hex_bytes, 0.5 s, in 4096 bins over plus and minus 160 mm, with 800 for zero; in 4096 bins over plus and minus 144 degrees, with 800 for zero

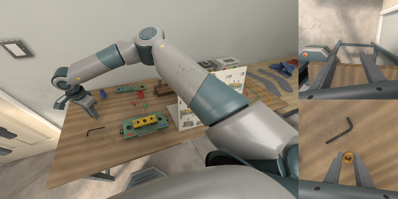R -315 491 308, -1 100 0, -92 -1 40, 28. L -564 419 131, 0 100 0, -49 0 87, 60. Base. Head -17 48. Camera 1409, 0 75 66, 100 0 0

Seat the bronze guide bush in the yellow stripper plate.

6552F05828017FF82DFF77FC7FE7FD800800800886800800800800800
